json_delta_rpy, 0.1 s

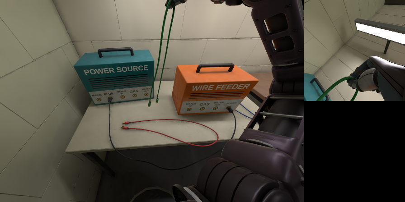R 458 -272 1366, 76 21 -62, 59 16 79, 0, tips 13 38 104, 20 39 105, 4 37 105, -9 36 47, -18 35 42. Base. Head -28 43. Camera 126 -39 1360, 65 -34 -68, -46 -89 0

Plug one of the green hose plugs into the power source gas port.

{"arm": {"position": {"x": -0.4, "y": -0.5, "z": 0.1}}, "base": {"forward": 8.0, "left": 10.4, "turn_left": 0.0}}
